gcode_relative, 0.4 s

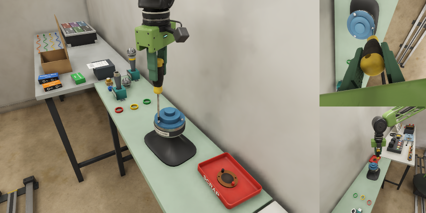R 958 -82 285, 0 0 -100, -99 16 0, 33. Base. Camera 504 -286 530, 75 33 -57, 39 -92 -2

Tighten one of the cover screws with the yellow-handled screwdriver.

G91 G1 X0.5 Y-0.2 Z-4.7 A0.0 B0.0 C26.9 S0.0
